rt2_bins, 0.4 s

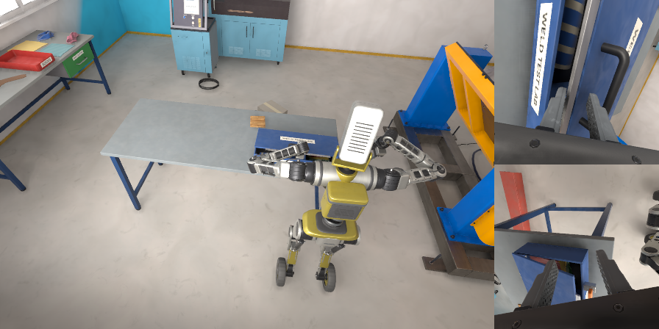R 358 -234 253, 32 12 -94, -93 -12 -34, 52. L 423 169 157, 63 -3 -77, 77 -4 63, 29. Base. Camera -873 406 1386, 68 5 -73, 10 -99 2

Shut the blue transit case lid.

0 128 128 128 128 128 128 134 125 129 110 128 131 128 178 128 128 128
